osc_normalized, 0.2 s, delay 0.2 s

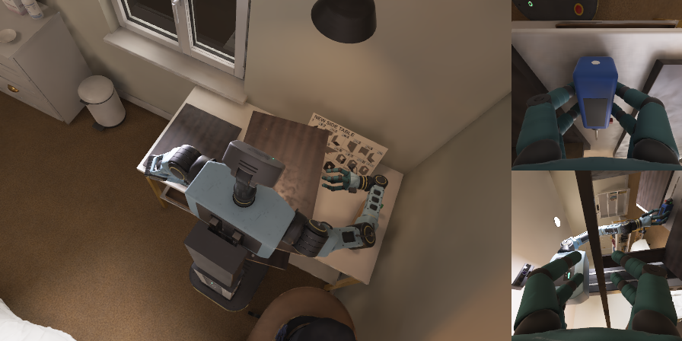R 419 -207 1168, -43 90 1, -12 -5 -99, 40, tips 18 -28 131, 19 28 131, -19 29 131, -19 -28 131. L 236 227 764, 26 2 -97, -8 100 0, 34, tips 18 24 130, 19 -26 130, -19 -26 131, -19 24 130. Base. Camera -253 -136 2448, 38 14 -91, 52 -85 8

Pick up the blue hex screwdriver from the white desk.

[0.000, 0.000, 0.000, 0.000, 0.000, 0.000, 0.27, 0.000, 0.000, 0.000, 0.000, 0.000, 0.000, 0.000, 0.000, 0.000, 0.000, 0.000, 0.000, -0.001, -0.001, 0.040, 0.000, 0.000, 0.000, 0.65, 0.000, 0.000, 0.000, 0.000, 0.000, 0.000, 0.000, 0.000, 0.000, 0.000, 0.000, 0.000, 0.000, 0.000, 0.000]
